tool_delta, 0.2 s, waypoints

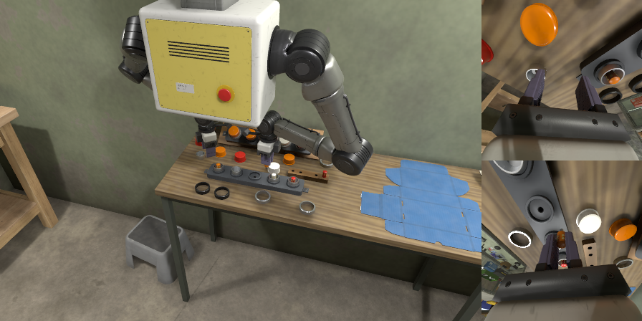R 96 819 1070, 0 100 0, 41 0 91, 16. L -146 844 1179, 0 100 0, 35 0 -94, 55. Base. Camera 914, -1 61 79, 100 1 0

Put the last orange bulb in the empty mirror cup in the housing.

R554480498500500500494 L482466504500500494500 B500500500
